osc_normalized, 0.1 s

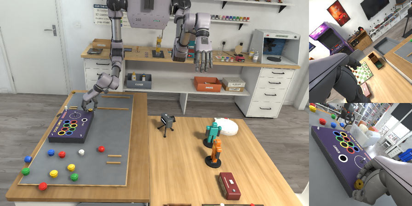R 391 -343 951, -1 1 -100, 40 -92 -1, 30, tips 15 24 125, 22 69 126, 5 69 125, -12 43 56, -28 40 51. L 589 256 1362, 0 0 -100, -100 0 0, 96, tips 15 12 123, 26 -105 124, 5 -106 125, -16 -106 122, -40 -102 103. Base. Camera 1650 3 1723, -87 5 -48, 1 100 7

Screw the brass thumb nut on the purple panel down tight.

[0.000, 0.000, 0.000, 0.002, 0.002, 0.311, 0.36, 0.000, 0.000, 0.000, 0.000, 0.000, 0.000, 0.000, 0.000, 0.000, 0.000, -0.001, 0.006, 0.003, -0.004, 0.012, 0.000, 0.000, 0.000, 0.000, 0.000, 0.000, -1.00, 0.000, 0.000, 0.000, 0.000, 0.000, 0.000, 0.000, 0.000, 0.000, 0.000, 0.000, 0.000, 0.000, 0.000, 0.000, 0.000, 0.000, 0.000]
